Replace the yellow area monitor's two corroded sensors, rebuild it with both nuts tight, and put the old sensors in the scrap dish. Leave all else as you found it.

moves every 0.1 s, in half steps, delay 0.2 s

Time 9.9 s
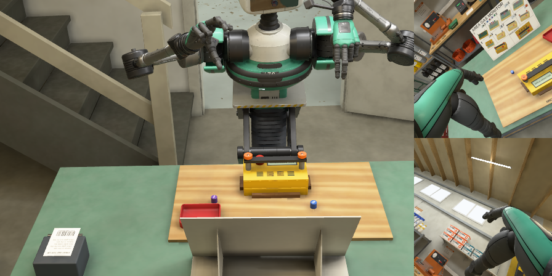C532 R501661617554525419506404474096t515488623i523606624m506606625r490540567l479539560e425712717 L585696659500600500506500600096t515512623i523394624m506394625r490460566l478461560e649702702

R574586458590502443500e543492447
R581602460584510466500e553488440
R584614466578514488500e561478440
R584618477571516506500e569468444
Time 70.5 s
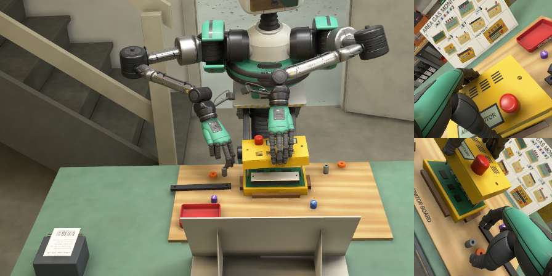C532 R494768650500600500545500411059t515510624i524583626m507584625r490540566l479539559e419714728 L536751634500600500505500600096t515520619i521388620m504389622r488389619l472396602e617689686

R544416479500514500500 L598480486t497480505m501509502r500506502e577502533
R584454454501530501500 L619498482e589516539
R607492438501538501500 L629506477e590522546
R612518435501542499500 L630510479e586530550
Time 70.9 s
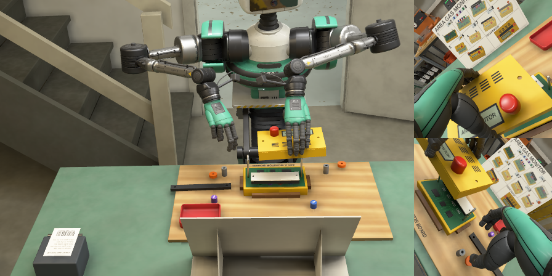C532 R502750645500600500534500406059t515510624i524583626m507584625r490540566l479539559e425706718 L554744631500600500505500600096t515520619i521388620m504389623r488389619l472396602e632687694

R608534439500542500500 L626508480e576532552
R600540445500538500500 L620512483e563530550
R581548454499530499500 L606526486499498499500e552532544
R560556467497522500500 L588546487e539532534
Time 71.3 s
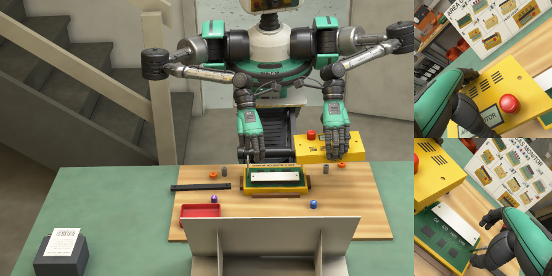C532 R525756632500600501505501400059t515510624i524583626m507584625r490540566l479539559e448704696 L582747626500600500505500600096t515520619i521388620m504389623r488389619l472396602e649694705

R533552479497514500500 L551566492
R513540490 L518580496
R503522497500502500500 L499586499t497481504
L497582500
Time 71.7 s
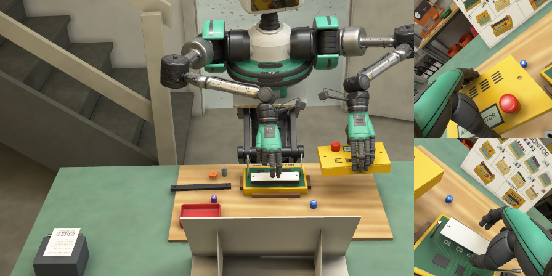C532 R533766626500600500494500400059t515510624i524583626m507584625r490540566l479539559e459708690 L594761624500600500505500600096t515520619i521388620m504389623r488389619l472396602e655701709

R499500501 L500568500e494514489
L501552501
L499532501
L499520501
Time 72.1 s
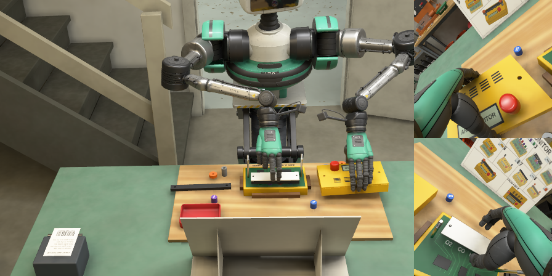C532 R534767626500600500494500400059t515510624i524583626m507584625r490540566l479539559e459708690 L594776624500600500504500600096t515519620i521387620m504388623r488388619l472396602e654705707

L497510500t497483504i499516505m501510502r501508502
L500508500
L500504500
hold
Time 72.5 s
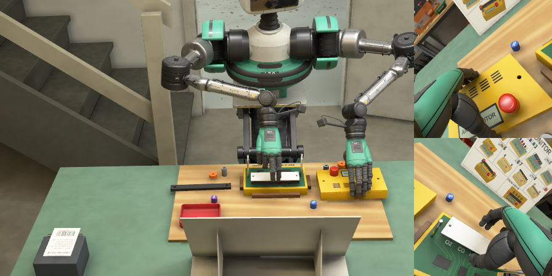C532 R533767626500600500494500400059t515510624i524583626m507584625r490540566l479539559e459708690 L594779624500600500504500600096t515519619i521387620m504388623r488389619l472396602e654706706

R500500500
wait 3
R500508500t500506500i500495500m500495500 Lt499491503i500509503m500505501r500504501
R500518500 Lt500499500i500501500m500501500r500501500
R499520501i500495500m500495500 L500498500t500501499i500499499m500499499r500499499l500499499
R499516501t500504500i500495500m500495500 L500496500t500501499i500498499m500498499r500498499l500498499
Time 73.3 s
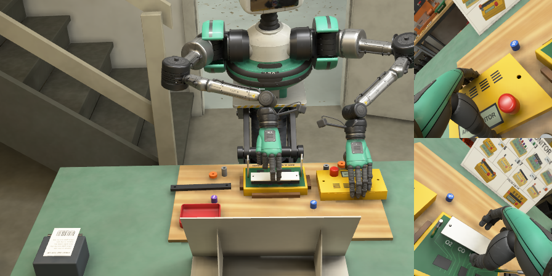C532 R533768626500600500494500400053t515513624i524581626m507581626r490540566l479539559e459709690 L594780624500600500504500600096t515520619i521387620m504388623r488389619l472396602e654706706

Rt500504500i500494500m500495500 L501494501t500501499i500498499m500498499r500498499l500497498
R500502500i500494500m500495500 Lt500502498i500498498m500497498r500497498l500497498
Rt500504500i500494500m500495500 Lt500506496i500493495m500492494r500491494l500491493
R500500500t500499500i500499500m500494500 L500498500t498508495i500492495m500491493r500491493l499486489
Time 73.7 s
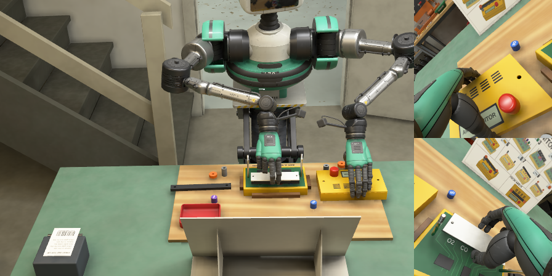C532 R533771626500600500494500400042t515518624i524574626m507575626r490540566l479539559e459711690 L594779624500600500504500600096t515522618i521385619m504386622r488386618l472394601e654706707

Rt500501500i500498500m500499500 Lt500506496i500495496r500493495
Rt500508499i499495499m500497499r500500499l500500499 Lt500502498
Rt501515497i499492498m499495497r500500497l500500497 L499490501r500499499
R499496501t501519496i499490497m499492497 L499478501l500498498
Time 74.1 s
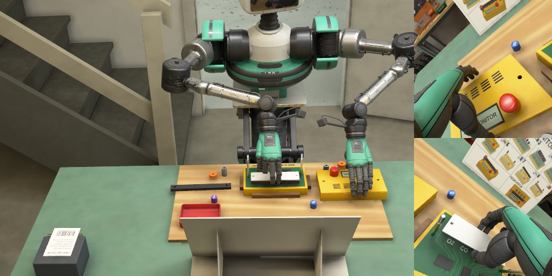C532 R533771626500600500494500400040t515517624i524572626m507572626r490540566l479539559e459711690 L594779624500600500504500600096t515530613i521378613m504377615r488377611l471382592e654706707

R499482501i499491498r500500497l501500497 L499468501
R500460500i499490498m500492498r500500497e501478501 L494462503
R500434500r500500497l501501498e499466504 L472452503
R494414503r500500497l500500498e496460507 L442444504
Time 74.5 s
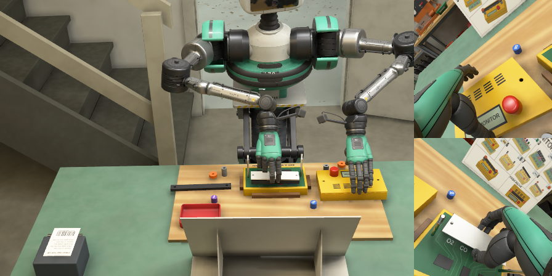C532 R533770626500600500494500400037t515519624i524571625m506571625r490540563l479539556e459710690 L594775624500600500504500600096t515530612i521378613m504376614r488376610l471381590e654705707

R463414505 L407456505e452468457
R429424508r500501497l500500498 L381470504e430468440
R398454510 L367484504e417474435
R381482513 L366488506e410478440
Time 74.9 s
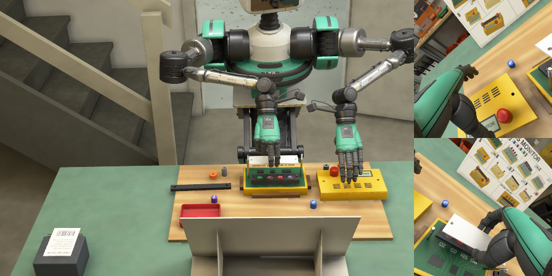C532 R528752627500600500494500400037t515519624i524571625m506571625r490540559l479540554e453701694 L579764625500600500504500600096t515530612i521378613m504376614r488376610l471380590e645698699

R374498514500500500500r499501499l500501499 L368490506e407488445
R373500513 L377492506e404492454
R374504514 L394506506e413498462
R378508513r500501499l500501499 L417518503
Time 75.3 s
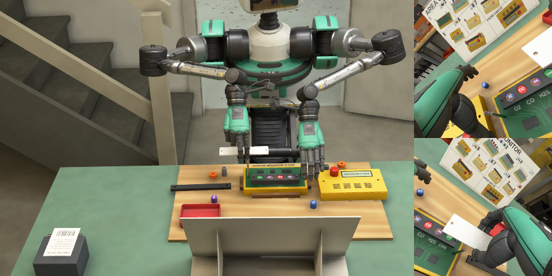C532 R503748630500600500494500400037t515519624i524571625m506571625r490541557l479541552e434703708 L551762626501600500504500600096t515530612i521378613m504376614r488376610l471380590e624695687

R394526512 L449524502
R416548509499500501500 L479526501
R455568505 L497516500
R484582501e494520508 L501506501
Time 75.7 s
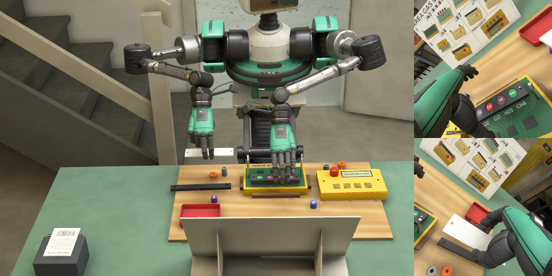C532 R479752633500600500494500400037t515519624i524571625m506571625r490542556l478542551e422709722 L535766626501600500504500600096t515530612i521378613m504376614r488376610l471380590e614697683

R500588500e501518496
R501582499e501520496
R500568500e501520496
R500548500e503512494
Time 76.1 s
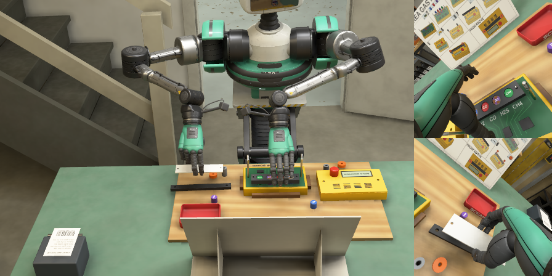C532 R475770633500600500494500400037t515519624i524571625m506571625r490542556l478542551e422713723 L535767627501600500504500600096t515530612i521378613m504376614r488376610l471380590e614697683

R501534501 L500500500
R500518500
R500512500
R500510500
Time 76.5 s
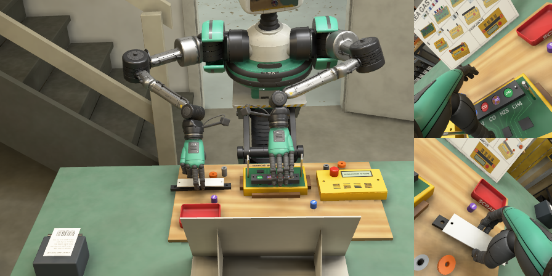C532 R475780633500600500494500400037t515519624i524571625m506571625r490542556l478542551e422715722 L535767626501600500504500600096t515530612i521378613m504376614r488376610l471380590e614698683

hold
hold
hold
Lt500500501i500500501
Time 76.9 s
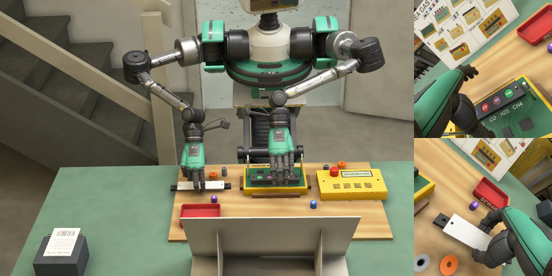C532 R475781633500600499494499400037t515519624i524571625m506571625r490542556l478542551e422716722 L535767626501600500504500600096t515530612i521378613m504376614r488376610l471380590e614698683

Lt500496504i501504505m500503502r500509504l500502502
Lt501491507i502510509m501508506r500541506l501521514
Lt501486508i502515509m502513509r501575481l504557512
Lt503487506i501513506m502514508r502568458l508574483
Lt500491504r502536454l506554456
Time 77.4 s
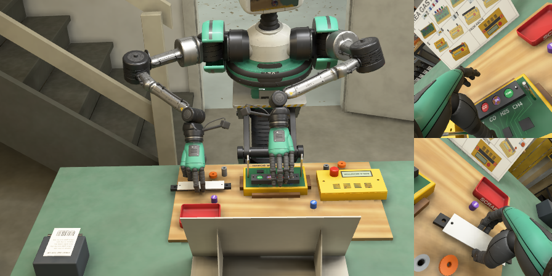C532 R475781633500600499494499400037t515519624i524571625m506571625r490542556l478542551e422716722 L535767626501600500504500600096t515521619i523387621m505384620r488424614l472408605e614698683

Li500503501l504521463
Lr501501494
Lr500500498
Rt501513498i499492499m500494499r500501500 Lt500498501i500507502m500504501r500500497l500499496
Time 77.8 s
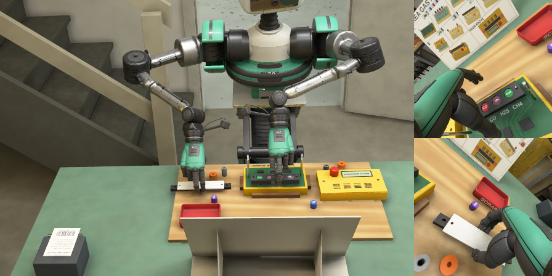C532 R475781633500600499494499400037t515519624i524571625m506571625r490542556l478542551e422716722 L535767626501600500504500600096t516512623i523394624m506393625r490460569l479462564e614698683

Rt500505500i500497500m500498500 Lt500492501i500514501m500509500r500500497
R500498500t500499500i500501500m500501500r500499500 L500502500t500489501i500515501m500512500
R500496500t500499500r500499500 L500502500501502501500t500487500i501512500m500512500
Rt500499500i500502500m500502500 L500502500t499488500i501512500m500512500
R500496500t500498500i500502500m500502500 L501502501500500500500t499488500i500512500m500512500
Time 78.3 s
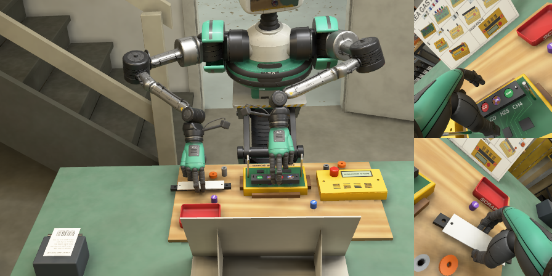C532 R475781633500600500494500400040t515517624i524572626m507573626r490542556l478542551e422716722 L535768626500600500505500600080t516502624i523410625m506404625r490460566l479461560e614698683

R500494503t500495500i500507500m500506500r500500501l500499501 L501504501t500487500i500505500m500512500
R500486503t500494500i500509500m500508500r500498503 Lt500499500m500501500
R500478500t500496500r500499506l501498505 L500502500t501495500i500503500m500501500r500500499l500500499
R500474500l501499504 L500502500t500499500i500502500m500503500r500499500l501500500
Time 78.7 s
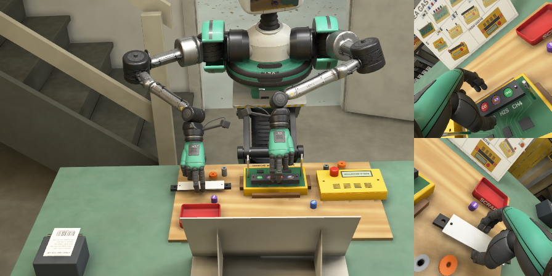C532 R475780633500600500494500400048t515514624i524577626m507577626r490542557l478541551e422715722 L535768626500600500505500600052t515487624i524421625m506419625r490460566l479461560e614698683

R500476500r500500503l501498504 L500504500t500496500i500502500m500505500r500500501
Rr500500502l500499504 L499510501i500502500m500501500r500500501
R500496500r500500502 L499516501t500491499i499505499m500503499r500500498l500500498
Rr500500502 L500518500t500499500i500501500m500501500r500500499l499500500
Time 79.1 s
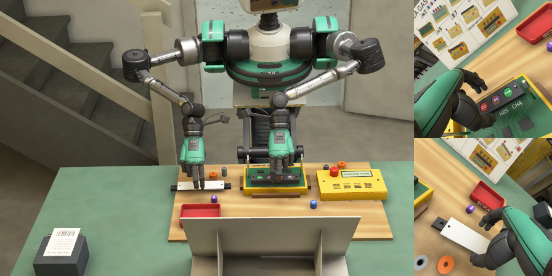C532 R475775633500600499494499400056t515511624i524582626m507582626r490540562l479539556e422714723 L535769626500600500505500600048t515485624i524423625m506422625r490460566l479461560e614699682

Rr500500502 L501514499i500498500
Rr500500502 L500508500t500503500r500500501l500500501
Rl501500501 Lt500501500
Lm500501500
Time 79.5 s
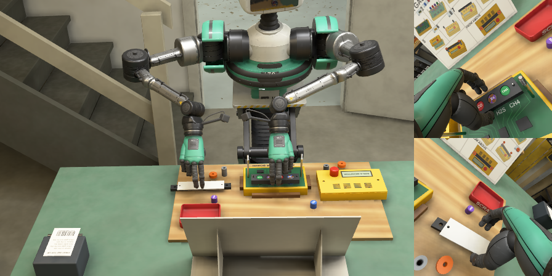C532 R475775633500600500494499400056t515511624i524582626m507582626r490540565l478539559e422714723 L535773626500600500505500600045t515483624i524424625m506423625r490460565l478461560e613700682

hold
Rt500503500i499498500m500497500 Lt500497500i500502500m500503500
Rt500509500i499492500m500491500 L503498500t500495500i500505500m500505500
Rt500511500i500489500m500495500 Lm500505500
Rt500504500i500495500m500494500 Lt500496500i500504500m500505500
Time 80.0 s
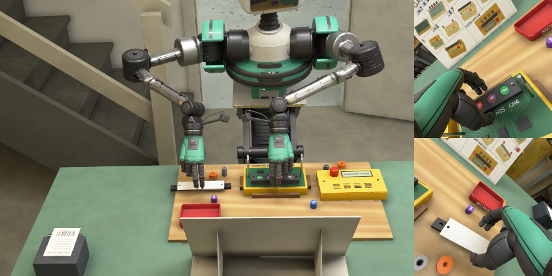C532 R475775633500600499494499400049t515514624i524579626m507578626r490540566l479539560e422714723 L535773626500600500505500600041t515481624i524425625m506426625r490460566l479461560e613700682

Rt500503500i500496500m500496500 L499500501t500496500i500504500m500505500
Ri500497499m500498499 Lt500496500i500504500m500505500
Rt501507499i500494499m500497499r500500498l500501498 L501500501t500501500i500504500m500502500
Rt500501500i500499500m500499500r499500500l500501500 Li500504500m500500499
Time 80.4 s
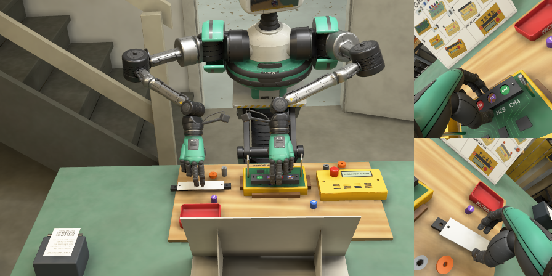C532 R475775633500600499494499400036t515521625i524571626m507572625r490540566l479539560e422714723 L535773626500600500505500600032t515478624i524431625m506431626r490460566l479461560e613700682

Ri500502500r500500501 L499500501t500495499i500501500m500503499
Rt500498500r500500501l500500501 L499500501t501488498i500502499m500505499r500500498l500500498
Ri500501500 Lt501483497i499504499m500507498r500500497l501500497
Li499506499
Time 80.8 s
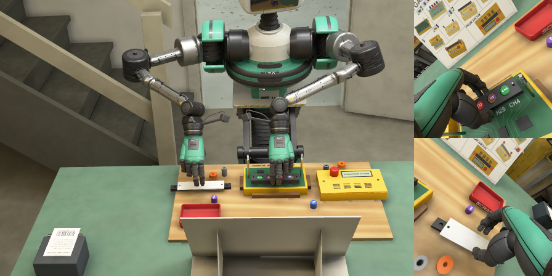C532 R475775633500600499494499400034t515522624i524571625m507571625r490540566l479539560e422714723 L535773627500600500505500600031t515477624i524432625m506432625r490460565l479461559e613700682

L500498500m499508498r500500497l501499497
L500486500i499507498m499508497r500500497
R500496500 L500472500r500500497l500500498e506482506
R503478500 L500462500r500500497l500500498e504476507
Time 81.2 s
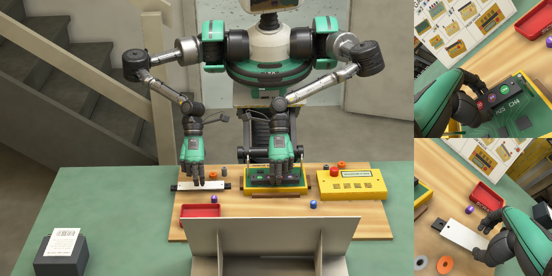C532 R475775633500600500494500400034t515522624i524571625m507571625r490540566l479539560e422714723 L535772627500600500505500600029t515476624i523432625m506432626r490460561l479460555e614700682

R507456501 L500452500
R527430499500498500500 L501430501i500506499r500499497l500499498
R550416496501494499500 L507416501
R578418494500490500500 L540422495e538470522
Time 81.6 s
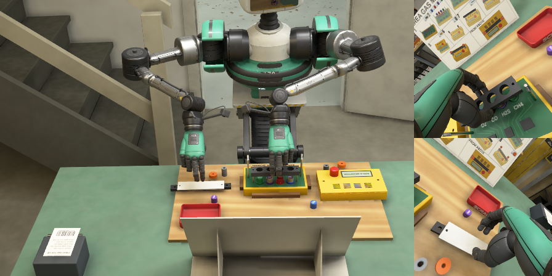C532 R477767633500600499494499400034t515522624i524571625m507571625r490540566l479539560e422712722 L535761627500600500505500600029t515476625i523432625m506432625r491460558l479460553e615695684

R599434493501490501500e542466442 L577442487r499499499l500499499e561478528
R616452490501488501500e556468434 L606480483e580502533
R622466487500488500500e563474433 L620512480e589518536
R625482487501486499500e570484434 L626532480r500498499l500500499e584526541
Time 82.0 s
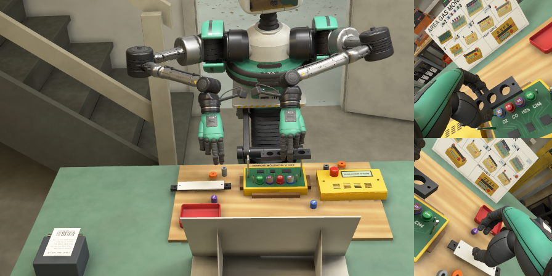C532 R497752631500600500502500400034t515522624i524571625m507571625r490540566l479539560e431705710 L549749624500600499505501600029t515476625i524432625m506432625r490459557l478458552e626691689

R623490489501486499500e576488437 L625532479e579526543
R620502491500488500500e578494443 L620536480e572528545
R616512490499488499500e580500450 L612540483e558530542
R606532491499488499500e575510457 L596550487e546530533
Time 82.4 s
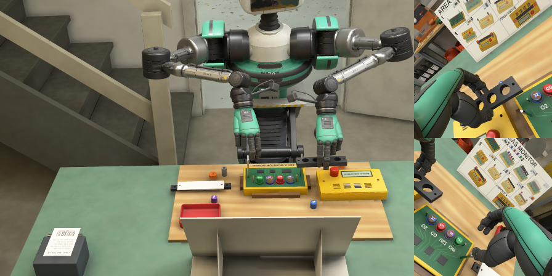C532 R523750628500600501512501401034t515522624i524571625m507571625r490540566l479539560e447702697 L576756620500600500505500600029t515476625i524432625m506432625r490457556l478458551e644697698

R591546493499490499500e567518465 L578556488e531530526
R564558494499494499500e550526477 L548554492e518524510
R540562495499496499500e533528485 L521542496500498500500e506514503
R517552497 L506530500
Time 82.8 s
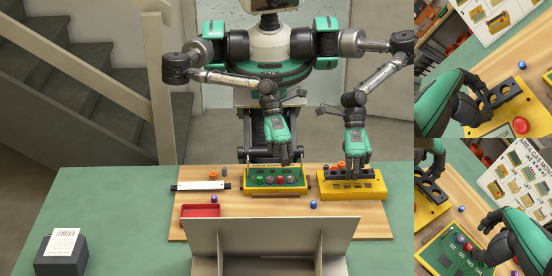C532 R542757626500600501518501402034t515522624i524571625m507571625r490540566l479539560e460704690 L592767617500600500505500600029t515476625i524432625m506432625r490457556l478458551e650702703

R504536501 L499520501
R500516500 L499512499499500499500
L500508500
L500504500
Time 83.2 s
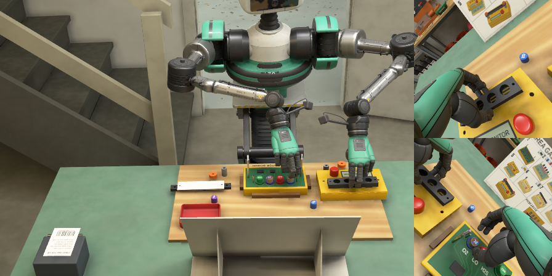C532 R545767626500600500520500402034t515522624i524571625m507571625r490540566l479539560e464710688 L593773617500600500504500600029t515476625i524432625m506432625r490457556l478458551e651705703

R499500501
hold
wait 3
R501512501t500504500i500495500m500495500 Lt500492498i499503499m500504499
R501524501 L499498501t500501500i500501500m500501500
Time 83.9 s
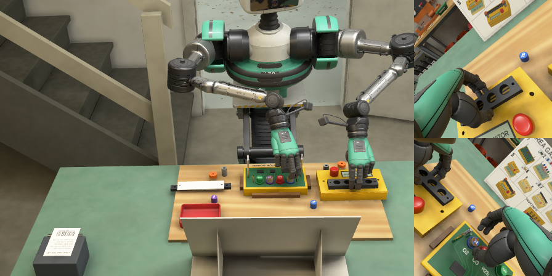C532 R545767626500600500520500402034t515522624i524571625m507571625r490540566l479539560e464710688 L593774617500600500504500600029t515476625i524432625m506432625r490457556l478458551e651705703

R501528501t500504500i500495500m500495500 Li500499500m500499500
R500520500t500504500i500495500m500495500 L500496500t500501500i500498500m500498500
R500510500i500495500m500495500 Lt500501500i500497500m500498500
Rt500503500i500495500m500495500 L500496500t500502500i500497500m500497500
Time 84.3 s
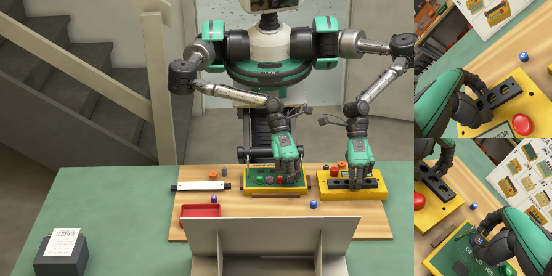C532 R546772626500600500520500402024t515526624i524566625m507566625r490540566l479539560e465712688 L593774617500600500504500600033t515479625i524431625m506431625r490457556l478458551e651705703

Rt500504500i500495500m500495500 Lt500507500i500492500m500492500r500502504l500501503
Ri500495500m500495500 Lt500506500
Rt499499500i500494500m500499500 Lr500502507l501502506
Rt500504499i499498499m499498499
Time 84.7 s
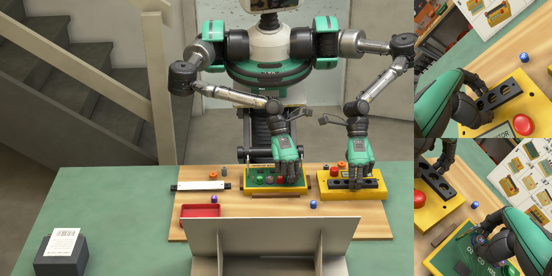C532 R545773626500600500520500402015t516530624i524560626m507560626r490540566l479539560e465713688 L593773617500600500504500600043t515483625i524425625m506425625r490458558l478459552e651705703

Rt501511497i499496498m499495497r500500497l500500498 Lr500500504l500500503
Rt501515496i499495498m499493497l501500497 Lr500500502l500500502
Rt501511497i499496498m500495498r500500497 Lr500500502
Ri499494498m500494498r500500497l501501497 L501496501
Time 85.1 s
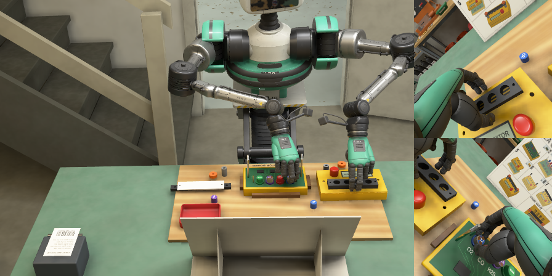C532 R546773626500600500520500402014t515530624i524558626m506559625r490540565l479539559e465713688 L593773617500600500504500600048t515485625i524422625m506422625r490459564l478461557e651705703

R500490500r500500497 L501484501t500499500l501500501
R500478500t501511497r500500497l500500498 L496472499500498500500
R501466501r500500497l500500498 L476468490500488500500
R494462500m500494497l500500498e499478501 L451470478500478500500
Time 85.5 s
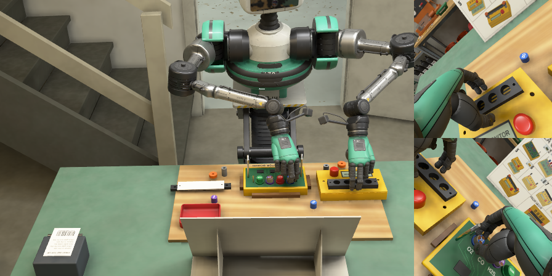C532 R546772626500600500520500402012t516531624i524558625m506559626r490540561l479540555e464712688 L593771617500600500504500600048t515485625i524422625m506422625r490459565l479461559e651704703

R468462487500502500500t501512497r500501497l500501498e480478508 L424484465500466500500
R437468475500506500500l500501498e462486515 L407498457500456500500
R410484462500508500500t501513496i498494498e452496519 L403510455500454500500
R393500456500510500500m500493497r500501499l500501499e449500522 L410516459500458500500
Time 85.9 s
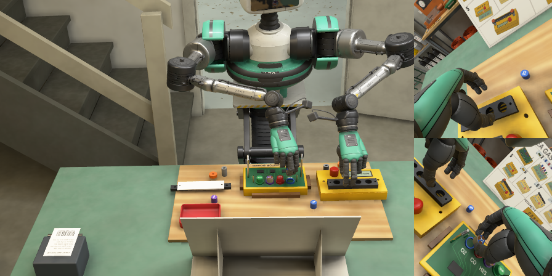C532 R541764624500600500519500402012t516531624i524558625m506559625r490541558l479541552e460708689 L582766611500600500484500599048t515485625i524422625m506422625r490459566l479461559e636701691

R386506455500512500500i498493498 L430526471500468500500
R386506455500512500500t501513496r499501499 L451530478500476500500
R386506455500512500500t501514496r499501499 L473528487499486501500
R386506452499510501500t501515496i499492497m499492497 L489522494
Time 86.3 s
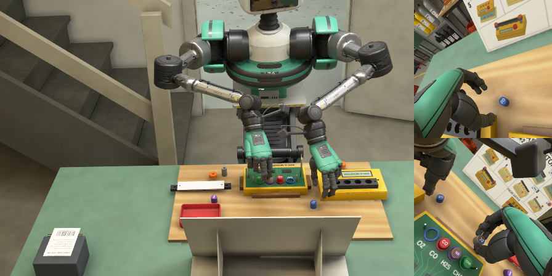C532 R518764615500600500511500401012t516531624i523558626m507559625r490542556l478542551e449709695 L565771603500600501458499591048t515485625i524422625m506422625r490459566l479461559e615704682

R386506452499510501500r500501500e471504519 L497512500
R386506455499512501500e479502515 L501504501499500499500e497494500
R387504456500512500500t501515495e483506514
R392508458500510500500e490510507 L500498500
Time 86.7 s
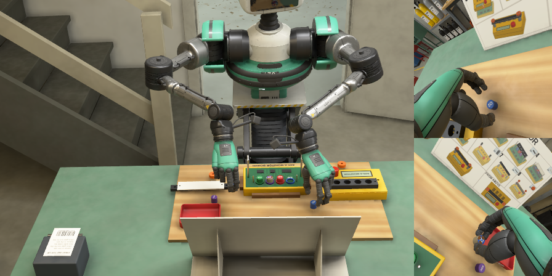C532 R494766605500600500503500400012t515531624i524558625m506558625r490543556l478542551e443711699 L562775602499600500454500589048t515485625i524422625m506422625r490459566l479461559e612706681

R408512464497510500500e496510501
R430516471499508501500
R456518481499504501500
R479522493499502501500
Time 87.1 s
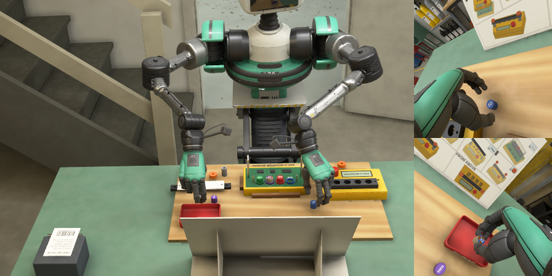C532 R472768597500600500495500400012t515531624i524558625m506558626r490543556l478542551e442713699 L562775602500600500454500589048t515485625i524422625m506422625r490459566l479461559e612705681

hold
R497504500
hold
hold
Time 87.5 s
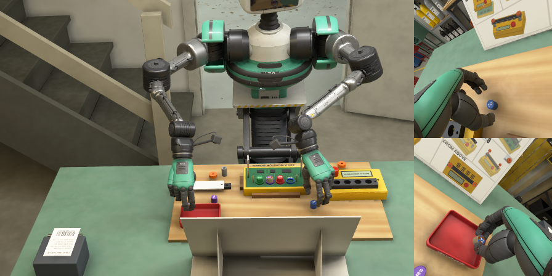C532 R468771595500600500494500400012t515531624i524558625m506558626r490543556l478542551e442715699 L562775602500600500454500589048t515485625i524422625m506422625r490459566l479461559e612705681

hold
hold
R503498500
hold
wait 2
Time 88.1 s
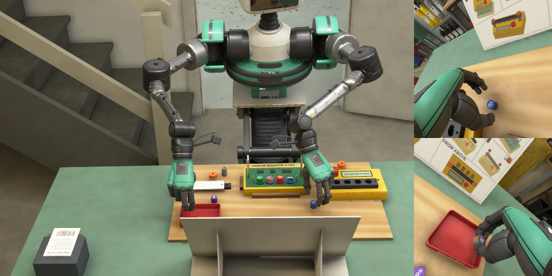C532 R468771595500600500494500400012t515531624i524558625m506558626r490543556l478542551e442715699 L562775602500600500454500589048t515485625i524422625m506422625r490459566l479461559e612705681

R507512501 L500512503t500495500i500505500m500505500
R511524503 L500524503
R510532502501500499500 L500526503t500495500i500505500m500505500
R504530501 L500520500t500495500i500505500m500505500
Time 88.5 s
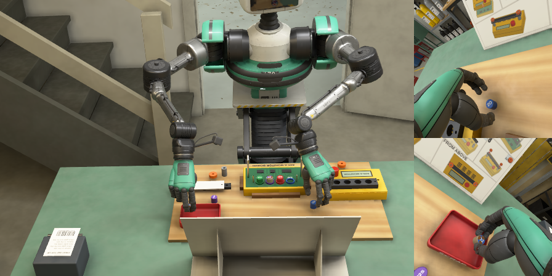C532 R469774595500600500494500400012t515531624i524558625m506558626r490543556l478542551e442716699 L562777602500600500454500589041t515481625i524426625m506426625r490459566l479461559e612707681

R501526501 L500512500t500495500i500505500m500505500
R500518500 Lt500495500i500505500m500505500
R500508500 Lt500495500i500505500m500505500
Lt500495500i500505500m500505500
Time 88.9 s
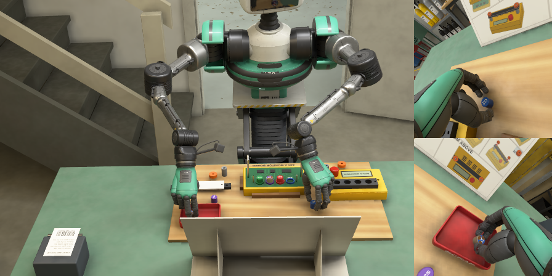C532 R470780595500600501494501400012t515531624i524558625m506558626r490543556l478542551e443718698 L562780602500600500454500589029t515476625i524432625m506432625r490459566l479461559e612708680

Lt500495500i500505500m500505500
L500500500t500495500i500505500m500505500
Lt500494500i500505500m501505500
Lt500494500i500506500m501506500
